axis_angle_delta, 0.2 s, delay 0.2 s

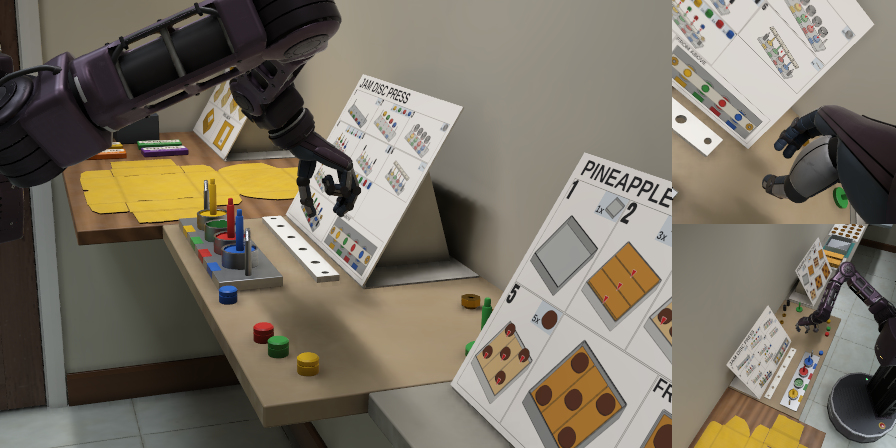R 494 -215 131, -1 -1 -100, 88 -48 0, 27, tips 13 20 104, 20 59 105, 5 59 105, -8 34 55, -18 33 49. Base. Camera -443 -1050 463, 73 63 -27, 66 -75 1

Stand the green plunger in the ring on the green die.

position: -0.9 -10.2 0.0; rotation: 0.02 -0.07 -1.00 4.2; thumb: 0.0 0.0 0.0; index: 0.0 0.0 0.0; middle: 0.0 0.0 0.0; ring: 0.0 0.0 0.0; little: 0.1 0.0 -0.1
base: 0.0 0.0 0.0
